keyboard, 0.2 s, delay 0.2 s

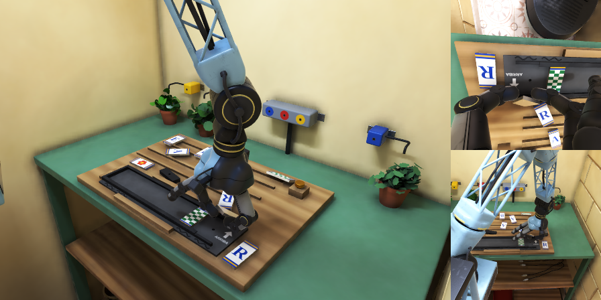R -9 454 572, -9 99 8, -76 -12 64, 21, tips 0 -24 158, 30 120 161, 0 20 160, -30 120 161. Camera 1330, 0 45 89, 100 -1 0

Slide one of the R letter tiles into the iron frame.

> x15 thumb 0 2 0 middle 0 -3 0
